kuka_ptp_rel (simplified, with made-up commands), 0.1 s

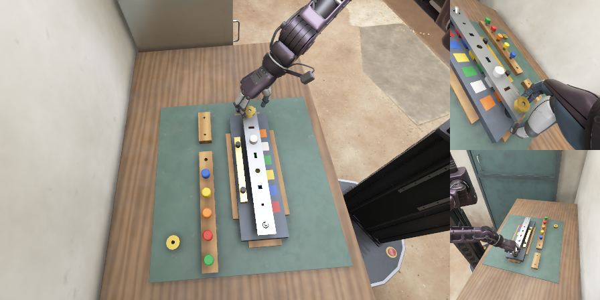R joints 78 116 -103 122 63 -33 31, 298 -461 82, 0 1 -100, 98 -19 0, 50, tips 13 10 105, 21 73 105, 5 74 106, -9 34 55, -18 33 49. Torso joints 697. Base. Camera 574 -167 599, -24 -40 -89, -82 56 -3

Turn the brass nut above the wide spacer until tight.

PTP_REL {A1 -0.59, A2 0.59, A3 0.05, A4 -0.45, A5 1.20, A6 0.87, A7 -1.54}
GRIP(45.7)
